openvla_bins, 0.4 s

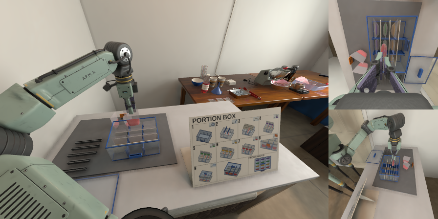R -158 4 522, -1 79 61, 17 60 -78, 1. Base. Camera 542, 0 -80 -60

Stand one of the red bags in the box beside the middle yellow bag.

137 164 83 128 128 128 4 128 128 128
